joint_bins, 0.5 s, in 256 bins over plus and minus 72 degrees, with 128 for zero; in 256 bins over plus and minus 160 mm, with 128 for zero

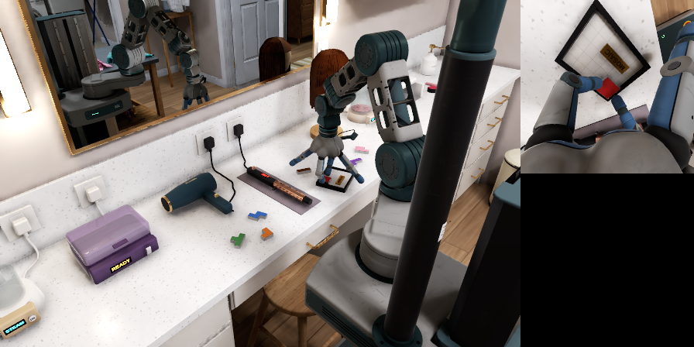R joints 63 -44 26 117 0 37 -128, 468 -256 36, 0 0 -100, -33 94 0, 30, tips 0 -24 158, 124 0 138, 0 24 157, -124 0 138. Torso joints 571. Base. Camera -237 628 774, 64 -54 -54, -66 -75 -4

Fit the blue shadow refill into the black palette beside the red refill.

127 122 109 140 128 135 136 49 128 128 128 128 128 128 128 128 128 128 128 128 128 128 128 128
